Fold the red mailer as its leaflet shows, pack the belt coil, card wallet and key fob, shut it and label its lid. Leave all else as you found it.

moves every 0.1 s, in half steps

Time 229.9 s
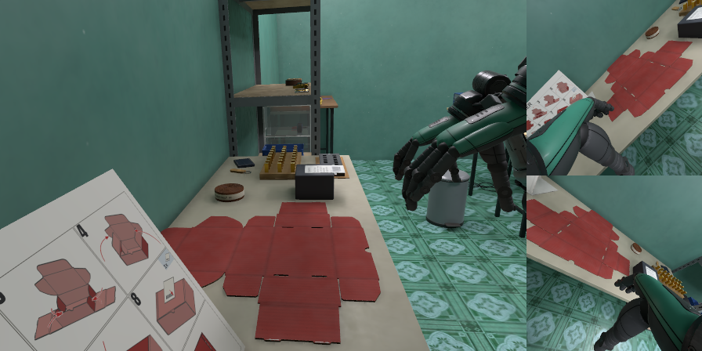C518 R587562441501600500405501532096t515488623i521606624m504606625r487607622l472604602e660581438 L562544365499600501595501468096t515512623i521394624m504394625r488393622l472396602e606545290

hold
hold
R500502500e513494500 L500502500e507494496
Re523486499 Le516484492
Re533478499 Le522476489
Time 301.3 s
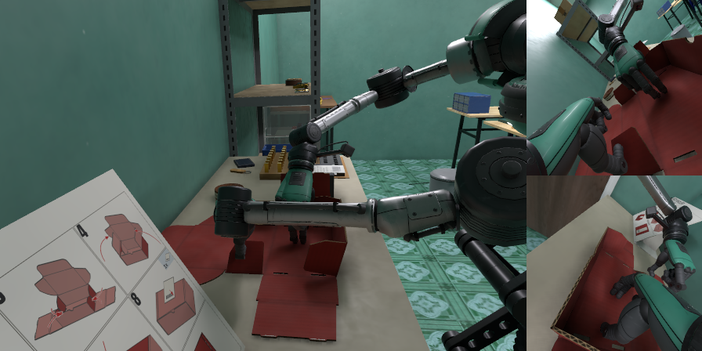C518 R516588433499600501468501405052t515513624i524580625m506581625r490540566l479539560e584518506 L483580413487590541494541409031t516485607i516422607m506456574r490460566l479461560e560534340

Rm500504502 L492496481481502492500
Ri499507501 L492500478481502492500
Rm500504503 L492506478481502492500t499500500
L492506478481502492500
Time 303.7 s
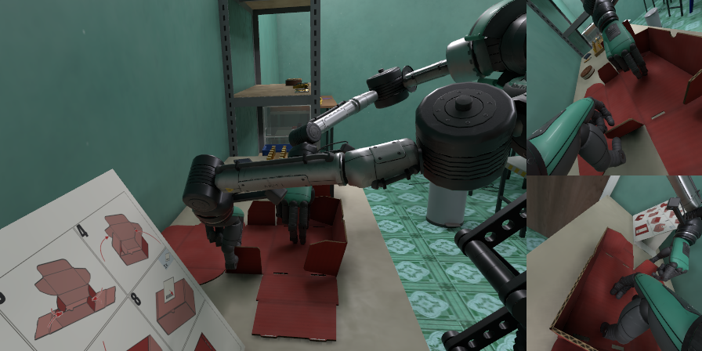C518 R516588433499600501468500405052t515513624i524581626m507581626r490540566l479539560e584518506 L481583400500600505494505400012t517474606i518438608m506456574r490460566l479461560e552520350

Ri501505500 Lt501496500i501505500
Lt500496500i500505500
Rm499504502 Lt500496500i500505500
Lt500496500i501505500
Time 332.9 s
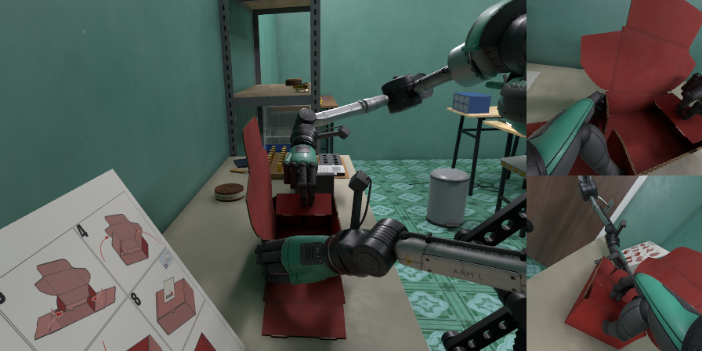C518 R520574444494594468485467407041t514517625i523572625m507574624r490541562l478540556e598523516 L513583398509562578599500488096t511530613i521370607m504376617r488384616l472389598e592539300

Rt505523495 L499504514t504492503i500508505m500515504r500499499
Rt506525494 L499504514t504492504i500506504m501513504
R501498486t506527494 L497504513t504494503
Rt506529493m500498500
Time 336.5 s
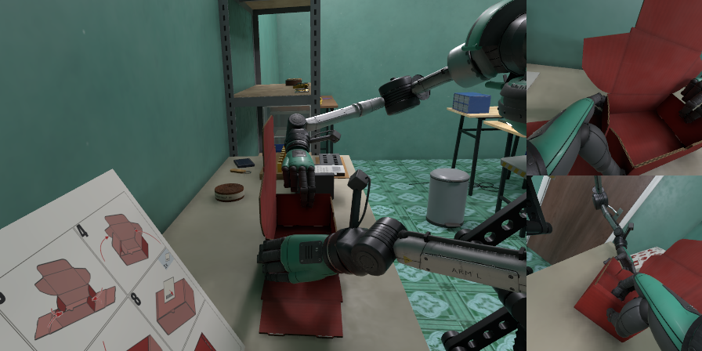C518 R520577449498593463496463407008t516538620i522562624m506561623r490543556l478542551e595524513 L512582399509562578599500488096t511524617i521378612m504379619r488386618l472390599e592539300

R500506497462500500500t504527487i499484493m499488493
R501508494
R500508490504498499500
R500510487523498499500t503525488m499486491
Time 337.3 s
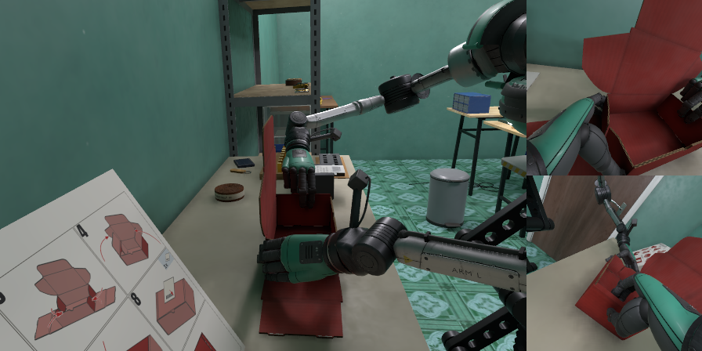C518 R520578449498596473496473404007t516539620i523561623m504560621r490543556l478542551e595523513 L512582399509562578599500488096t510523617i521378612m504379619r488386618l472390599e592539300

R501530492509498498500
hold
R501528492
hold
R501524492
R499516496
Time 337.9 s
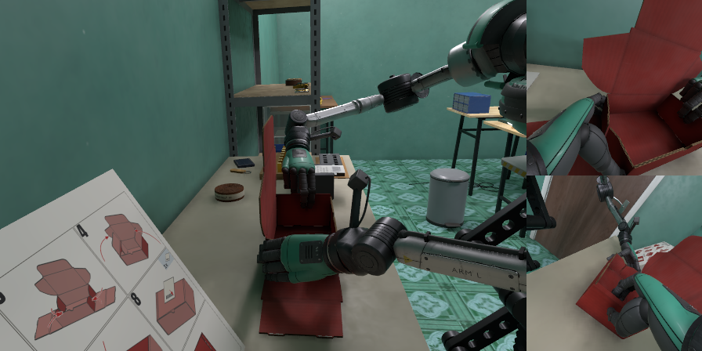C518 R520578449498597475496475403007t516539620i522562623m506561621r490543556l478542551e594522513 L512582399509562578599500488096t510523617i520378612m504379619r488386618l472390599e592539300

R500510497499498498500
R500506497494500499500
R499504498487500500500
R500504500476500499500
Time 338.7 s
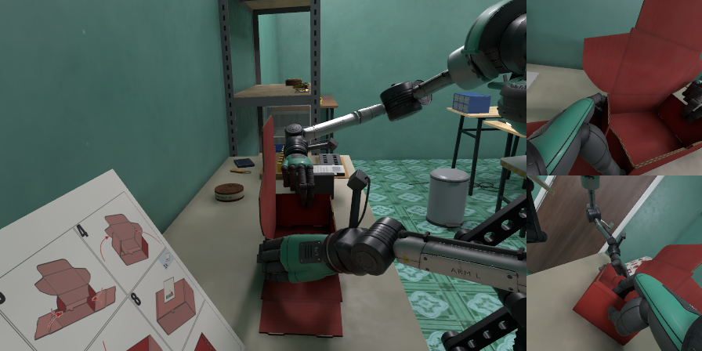C518 R520578450498586448497448414007t516541619i522564624m506563623r490543556l478542551e596528512 L512582399509562578599500488096t511524617i521379612m504379619r488386618l472390599e592539300

R500502497474500500500t504525487i499483493m499486493
hold
hold
hold
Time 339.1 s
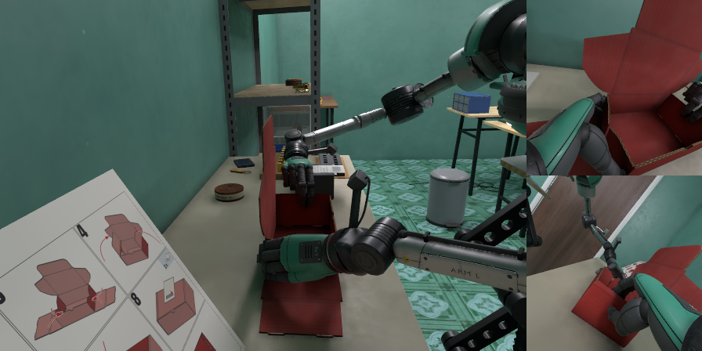C518 R520578450497582443497443418008t516541619i523565624m505564624r490543556l478542551e597530510 L512582399509562578599501488096t511524617i521379612m504379619r488386618l472390599e592539300

R500500490510498500500t502513495i499491497m500492496 Lt502471509i500510505m500525506
R500500487523498499500t501500500i499500500m501500500 Lt501479507i500506503m500522505
R501500486530498499500t500499500i500501500m500501500 Lt501484505i500504502m500521505
R501502489533498499500 Lt501487505i500502502m500520505
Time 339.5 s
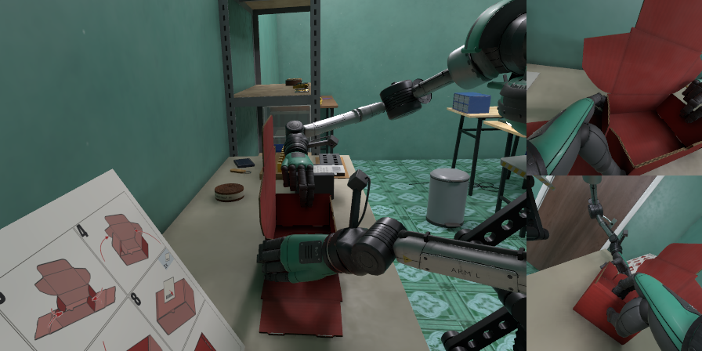C518 R520578450498591458497458409012t516538620i523566625m506565624r490543556l478542551e596527512 L512582399509562578599501489096t511524616i521378612m505379619r488386618l472390599e592539300

R501504489533500499500e486470509 Lt501490504i500501501m500519505
R500504490534500498500t500496503i501502501m501502501r500497510l501497508 Lt500492503
R500504490536498499500t500498503i500499500m501499500r500497509l501497507 Lt500493503i500502501
R500504490534498501500t500505500i500496499m500497499r500499504l500499503 Lt499494502i500501501m500518505
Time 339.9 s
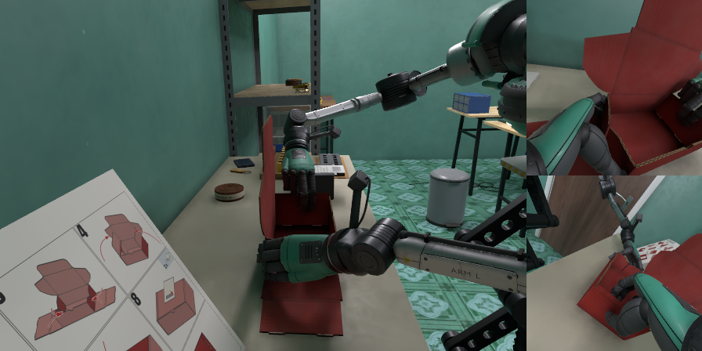C518 R520578449499599483497483402019t516532623i523567625m506566624r490540564l479539558e593521513 L512582399508562578599501489096t512524616i521377612m505379620r488386618l472390599e593540301

R499502493533500499500t501511497m500495498r500500497l500500498
R498504494533500499500t501510497i500498499m500497499r500500497 Lt498494502
R499504493534500501500t501507498i500499500m500499500r500500497l501501498 Lt498495502
R499502493533500499500t501506499i500500501m500500501r500501497l501501498
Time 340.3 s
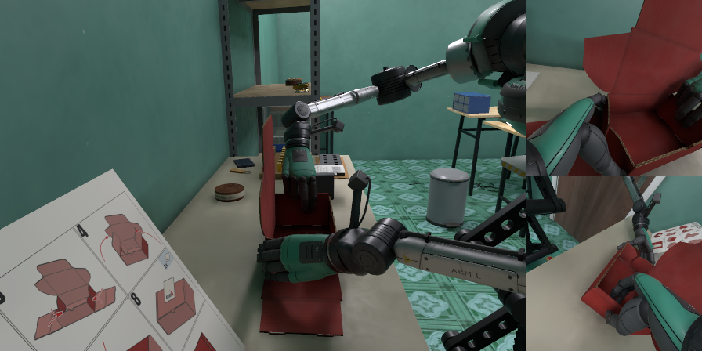C518 R520579449500600508497508400015t516534623i523565624m506564624r490540560l479540555e589516511 L512582400508562578599501489096t512524616i521376612m505379620r488386618l472390599e593540301

R499502496520500499500m500500501l501501498
Rt500505499r500501497l500501498 Lt498496502
R500502500503500500500t500504499i500500499m500500501 Li500501500
Rt500502500i500501500m500501501r500501499
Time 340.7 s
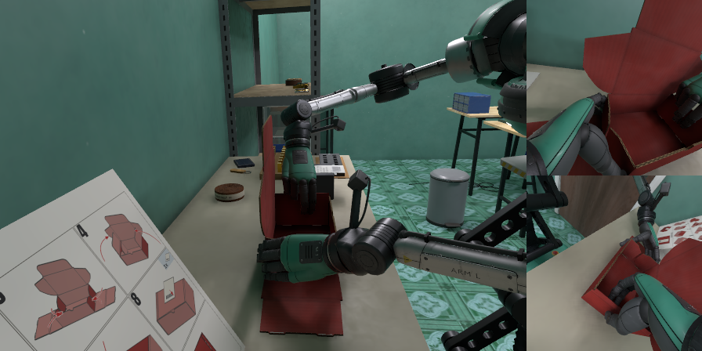C518 R520579449500599514497514401017t516533624i523566625m506565625r490541557l479541552e586515510 L512582400508562578599501489096t512525616i521376612m505379620r488386618l472390599e593540301

Rt499500499r500501502l500500501
Rt499500500r500500503l500499502
Rt499500500r500499503l500499503
Rr500499503l501499503
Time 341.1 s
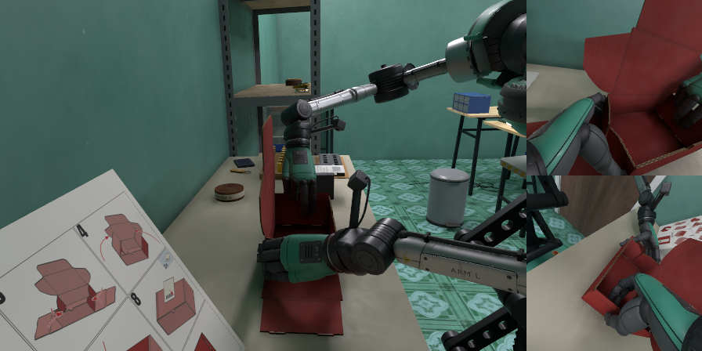C518 R520579448500599514497514401020t515531624i523567625m506566625r490541560l478540555e586515510 L512582400508562578599501489096t512525616i521376611m505379620r488386618l472390599e593540301

Rt499500500
Rt501514496i500496499m500496498r500500502
Rt504528488i499489497m499489495r499500500 Lt497495501m499517504
Rt506541477i498481493m499482491r500501498l500501498
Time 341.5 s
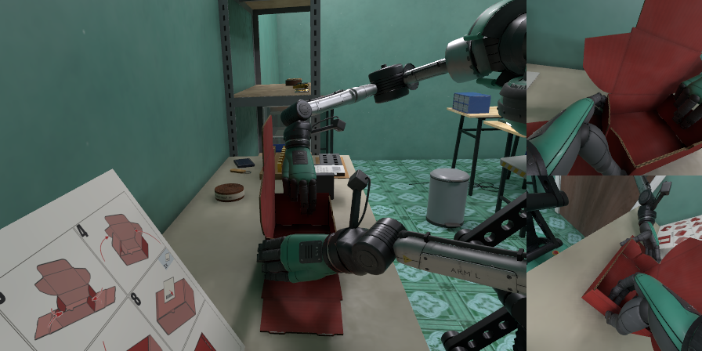C518 R520579449500599514497514401014t516535623i524565625m506564624r490541562l479540556e586515510 L512582400508562578599501489096t512525616i521376611m505379620r488386618l472390599e593540301

Rt506540477i497481493m499482491r500500497
Rm499481491r500500497l500500498
Ri497482493r500501497l500501498
Rr500501497l500501498
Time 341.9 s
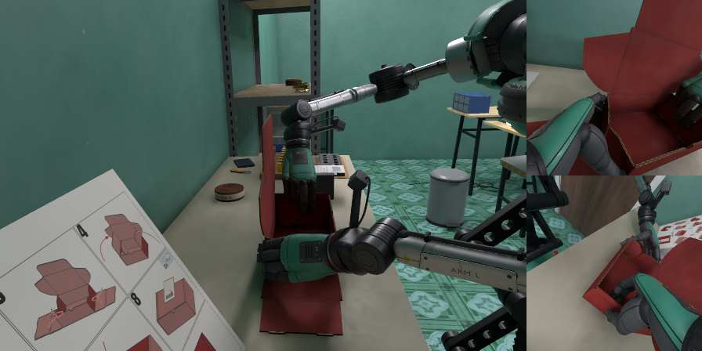C518 R520579449500599514497514401011t516537622i522563624m506563624r490542558l478541553e587515510 L512582400508562578599501489096t512524616i521376611m505379620r488386618l472390599e593540301

Rt506538478l500501498
Ri499483494r499501498l500501498
hold
R499498498490500500500
R500496500474500500500e516508513
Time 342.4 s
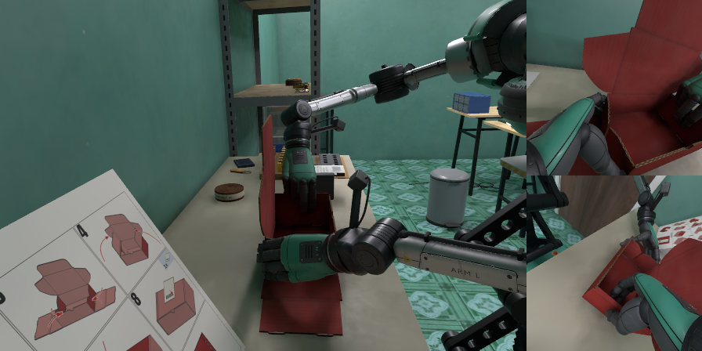C518 R520579449500599511497511401011t516537622i523563625m506562624r490543556l478542551e587516511 L512582400508562578599501489096t511524616i521376611m505379620r488386618l472390599e593540301

R500496503466500499500 Lt496496501i501501501m500518505
R498496504462500500500
R500498503462500500500
R498498501462500500500t505536478i497481493m500483492
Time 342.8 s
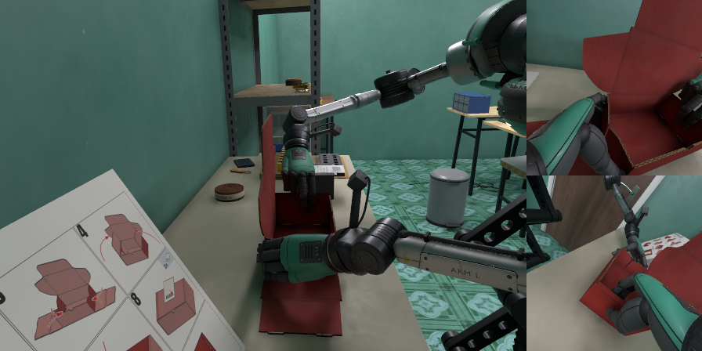C518 R520579450500599485497485401009t516540622i523564625m506562625r490543556l478542551e592520513 L512582400508562578599501489096t511524616i522376611m505378620r488386618l472390599e593540301

R498498501462500500500
R498498501460500502500
R497498500470500501500
R497496497484500500500
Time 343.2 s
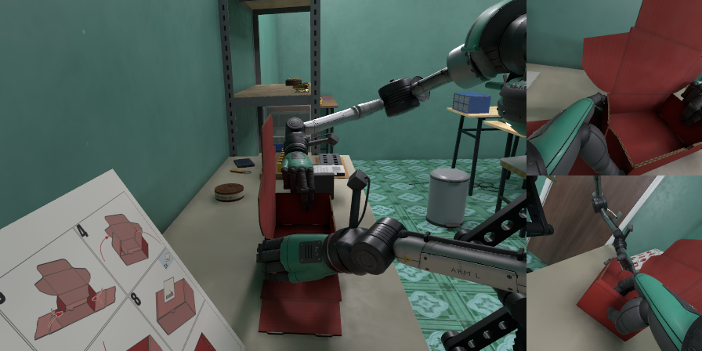C518 R520579450499592462497462408008t517541621i522564625m508563625r489543556l478542551e595526512 L512582399508562578599500489096t510524616i522376611m505378620r488386618l472390599e593540301

R499496496t505533479i498480492m497481490 Lt498497502
hold
Rt504532481i499481492m498482490
R499496493506500501500t502517493i500491497m500491496 L503506503
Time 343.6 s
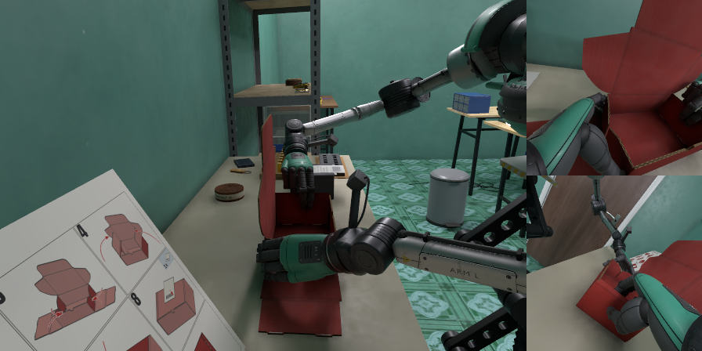C518 R520579450499592460497460408008t517541621i523564625m506563625r489543556l478542551e595526512 L512582399508562578599501489096t510525616i522376611m505379620r488386618l472390599e592540301

R498494491518500500500t500499500i499500500m501500500r500499500
R498494488526500500500i499501500m500501500r500500501e485472504
R500496487530500499500t500500499i499502500m500502500 Lt500494502m499517504
R498496488533500499500t500502499i500502500m500502500r500501500
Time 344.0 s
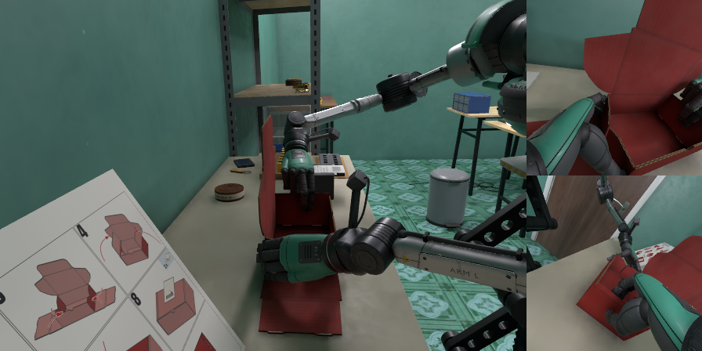C518 R520579449499597477497477403016t517535622i522566625m507565626r490543557l478542551e593521513 L512582400508562578599501489096t511525616i522376612m505379620r488386618l472390599e592540301

R498496488536500499500t500501499i500503500m500503500
R498496488536500499500t499496501i501505500m500504500r500500502l500499501
R500496490534500501500t499493501i501504500m499504499r500498506l501498505
R500500490534500501500t499493501i501502500r500499504l500498504
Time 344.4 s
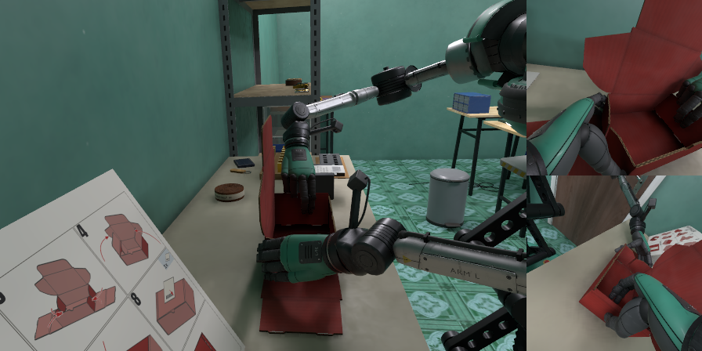C518 R520578448500600503497503400027t516529623i523571626m507569626r490542559l478541553e588516511 L512583400508562578599501489096t512525616i522376611m505379620r488386618l472390599e593540301

R499506493534500501500t499494501r501497504l501498506
R498516494533500499500t500498501m500501500r500499505l501499505
R499528496531500500500t501507499i500496499m500497499r500499504l501500503e471488474 Lt497496501i499501500
R500526497521500501500t501509498r500501500l500501500
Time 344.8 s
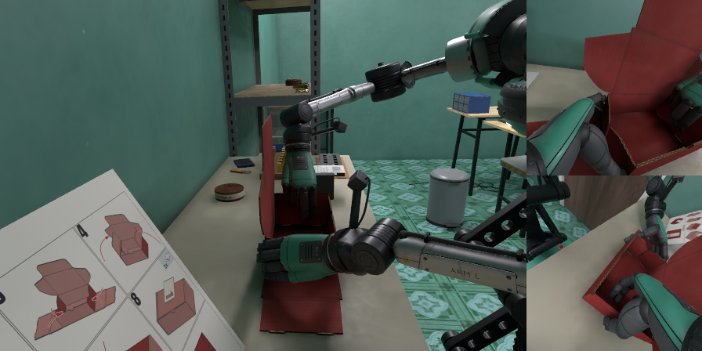C518 R520582447501596527498527404030t515526624i523571625m506570625r490540565l479539559e582513507 L512583400508561578599501489096t512524616i522376611m505379620r488386618l472390599e593540301

R499512498l500500498
R499502498503500500500t500507499i500498500m500498500r500500497l500500498
Rt500507499i500498500m500498500r500500497l500500498 Lt496496502m500517505
Rt500508499i500497500m500497500l500501498
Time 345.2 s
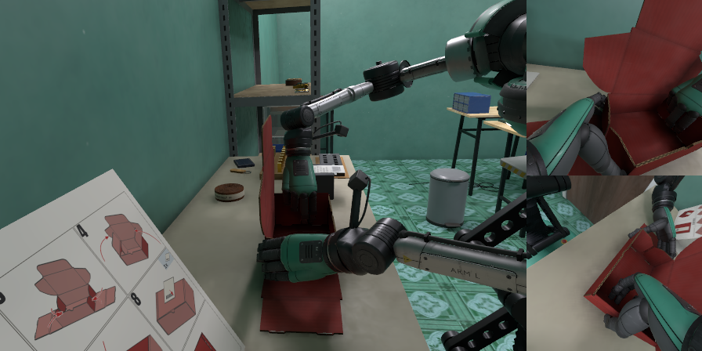C518 R520583448501595531497531405025t516528624i523568625m506568624r490541562l478539557e581513505 L512583400508562578599501489096t512524616i521376611m505379620r488386618l472390599e593540301

Rt500510498i500496499m500496499r500501498l501501498
Rt500511497i499496499m500495499r500501497l501501498
Rt500510498m500496499l500501498
Rt500507499i500499500m500498500r500501497l500500498
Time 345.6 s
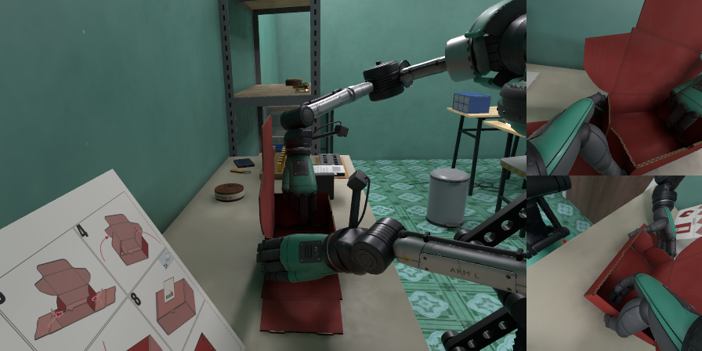C518 R520583448501595531497531405023t516529624i523567625m507567625r490542559l479541554e581513506 L512583400508562578599501489096t512525616i521376611m505379620r488386618l472390599e593540301

Rt500510498i500497500m500497499l500500498
R500502500t501517495i500494499m499494498r499500500l501500500
R501502502t501519494i499493498m499492497l500500501
R501502502t501519494i499492498m500492497r500499502 Lt496495501i501500500
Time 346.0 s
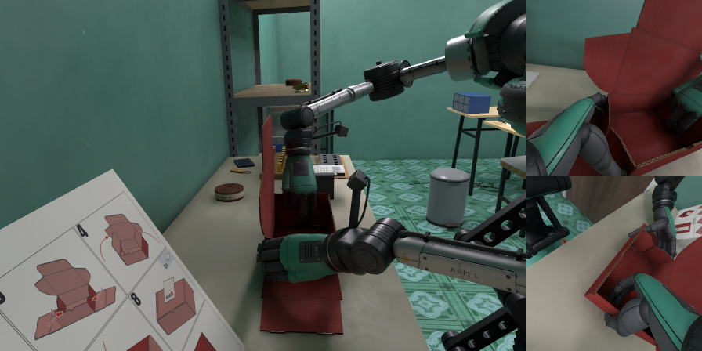C518 R520583448501595531497531405021t516530624i524566625m506566624r490542558l479541553e581513506 L512583400508562578599501489096t512525616i521376611m505379620r488386618l472390599e593541301

R500502500t501519494i499492498m500491497
R500502500t501519494i499492498
R500502503499500498500t501520493i499491498m499491496
Rt501521493m500490496
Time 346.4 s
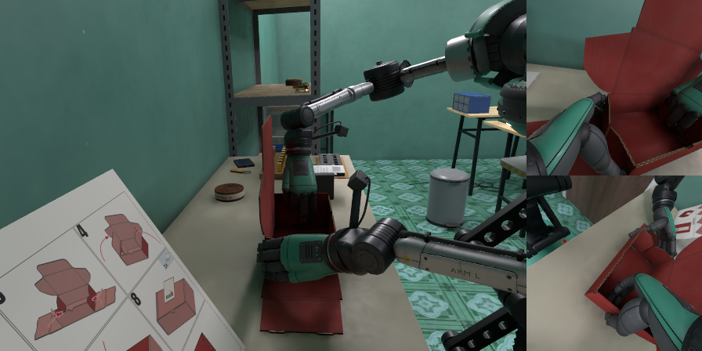C518 R520583448501595531497531405017t515532623i523565625m506565624r490541560l478541554e582513506 L512583400508562578599501489096t512524616i522376611m506379620r488386618l472390599e593541301

Rt502522492i499490497m500489495
hold
Rt502523491i499488496m499488495
Rt502524490m499487495r500501499 Lt495496501i500501501
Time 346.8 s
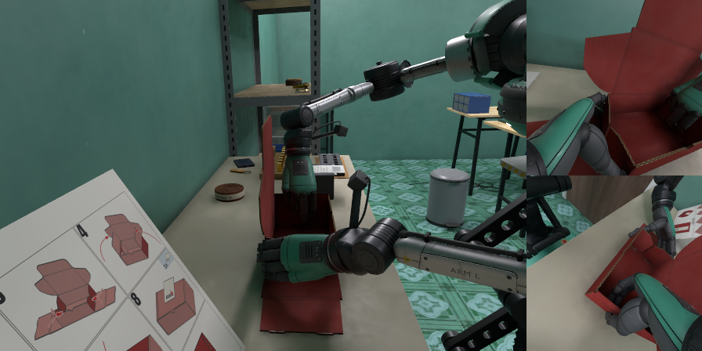C518 R520583449501595531497531405016t515533623i524564625m506564624r490541560l478541554e582513506 L512583400508561578599501490096t512524616i522376611m506379620r488386618l472390599e593541301

Rt502525490i498488496
Rt502526489i498488496m499487494
hold
Rt503528488i498487496m500486494l501500499 Lt496497501m499513504
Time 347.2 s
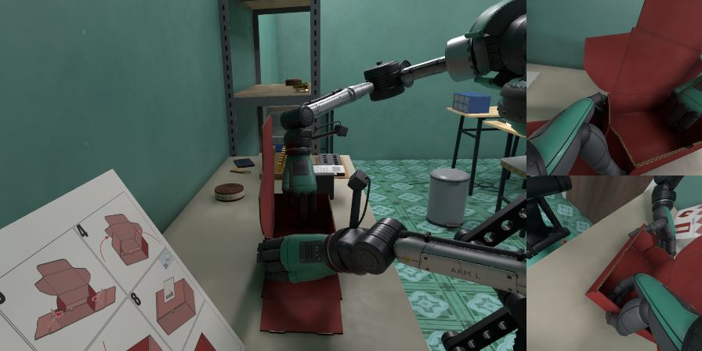C518 R520583449501595531497531405015t515534623i523564625m506564624r490542559l478541554e582513506 L512583400508561578599501490096t512524616i522376611m506379620r488386618l472390599e593541301

Lt499499500m500504501l500499500
Rt503529487i498486495m500485493r500500499l500500499 Lt500501500i500499500m500499500r500499500
Rt503530486i499486495m499485493 Lt499501499i500498499m500499499r500498499l500499499
Rt503531486i499486495m499484493 Lt499502498i500498498m500499499r500498498l500498498
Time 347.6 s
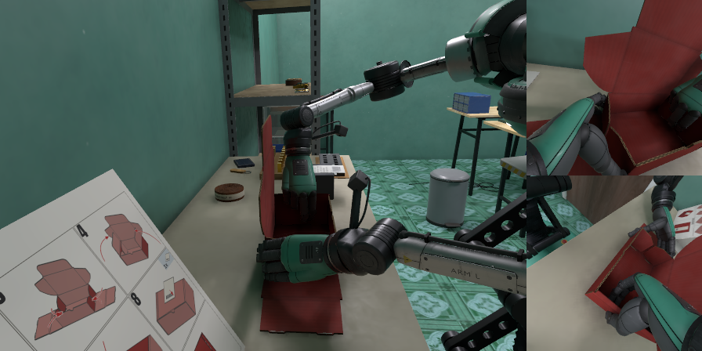C518 R520583449501595531497531405014t515534623i523563624m506563624r490542558l478541553e582513506 L512583400508562578599501489096t512525616i522374611m506376619r488385618l472390598e593541301

Rt503532485i499485495 Lt498503498i500498498m500499498r500497498l500497498
Rt503533484m499484492r500501499 Lt500507495m499496495r500493495l500494495
Lt502506496i499498498m499494492r500491493l500492493
Rt504534483i497484494m499483491l500501499 Lt503503497m499497494r500492493l499494494
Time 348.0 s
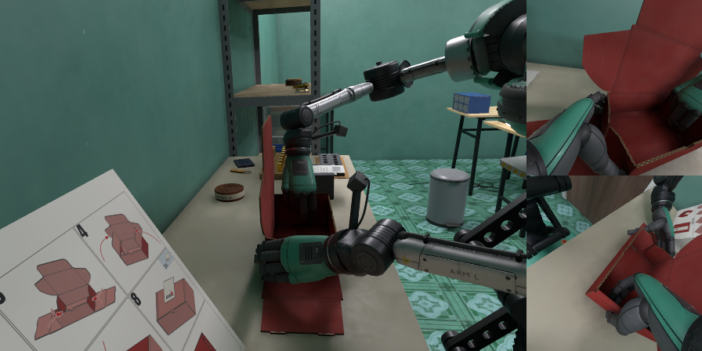C518 R520583449501595531497531405012t515535623i524563625m506563624r490543557l478541552e582513506 L512583400508562578599500489096t512532611i522372608m505373614r487378612l472384593e593541301

Lt503501499m499500498r500495496l499495495
Rt504535482i497483493m498481490 Lt502500500i500501501m499502501l499496496
Li500502502m499502501
Rt505536481i498482493m499481490r499500499 Li500503503
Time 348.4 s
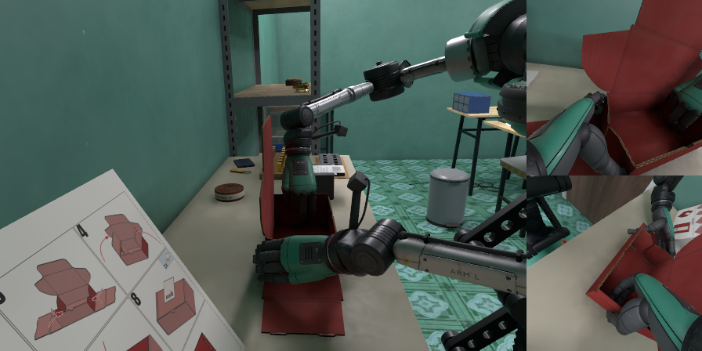C518 R520583449501595531497531405010t515536623i523562624m503561623r490543557l478542552e582513506 L512583400508562578599500489096t515532610i521372608m504373612r487374608l471378588e593541301

R500502500
R500502500500500500500
R503500500494500499500
R504500502490500500500
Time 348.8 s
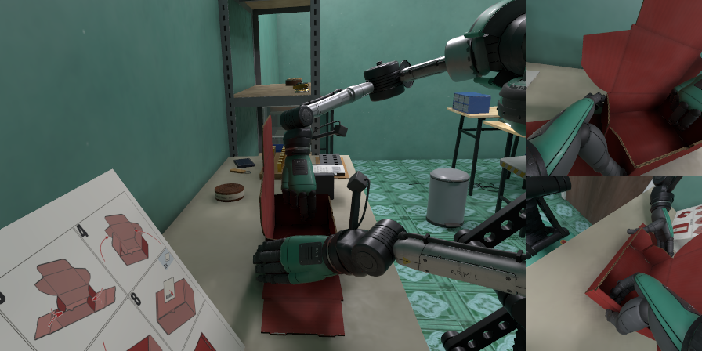C518 R520583449501596529497529404009t517537623i524561624m507561623r489543556l478542552e582513507 L512583400508562578599500489096t515533610i521374610m504374612r487373608l470378587e593540301

R503500503487500500500 Lt501499501
R500498503487500500500
R500498503486500499500 Lt501499501
R500496503486500499500
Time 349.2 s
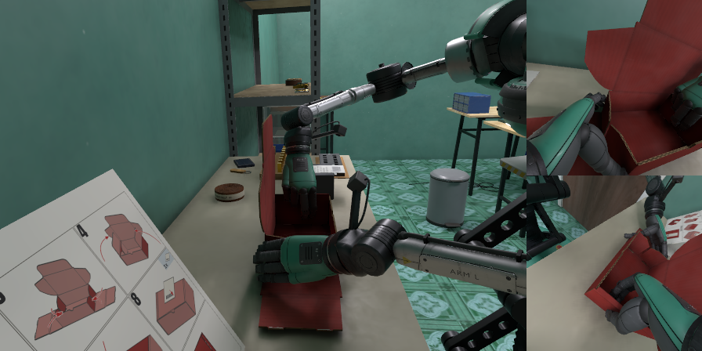C518 R520583449500598520497520402009t517536623i524560624m507560623r489543556l478542552e585514509 L512583400508562578599500489096t515532611i521374610m504374612r487373608l470378587e593540301

R500498503490500500500t503536480m498485492l501500499
hold
Lt499500500i500501501
hold
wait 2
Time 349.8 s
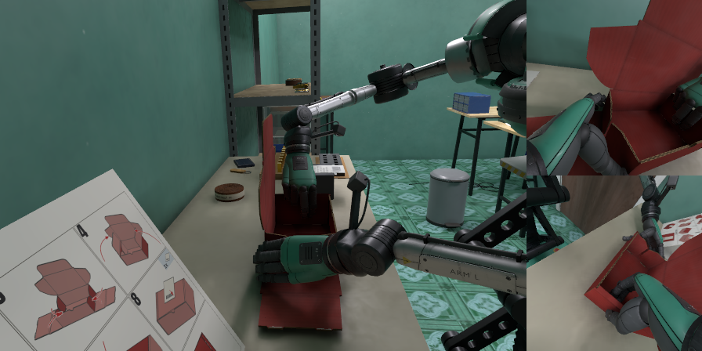C518 R520582449500599516497516401008t516536623i524559624m507559622r489544556l478542551e586515510 L512583400508562578599500489096t515532611i521374611m504374612r487373608l470378587e593541301

R498498501493502501500
R498498504487502500500
R498498504484502500500
R499500506484502500500
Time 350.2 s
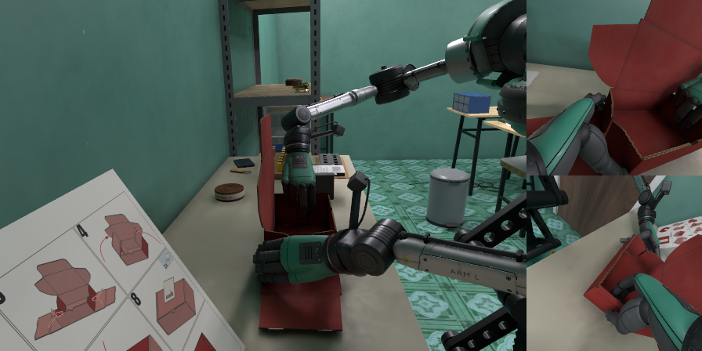C518 R520582449500600510497510401007t516536623i524559624m507558622r489544556l478542551e587516511 L512583400508562578599501489096t515532611i521374611m504374612r487373608l470378587e593541301

R499500506483502498500t503537479i497487494m499488493
R500500503483502498500 Li499501501l500501501
R500502503
Rt503538478i498489495m498489494
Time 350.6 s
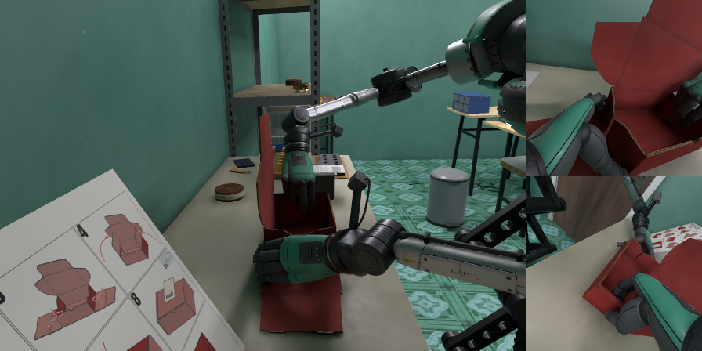C518 R520581449499600502497502400007t516535623i522557623m507557622r489544556l478542551e589517512 L512583400508562578599501489096t515532611i521374611m504374612r487373608l471378587e593540301

hold
hold
Rt502538478m500490495 Li500502500
hold
R498502501494502499500
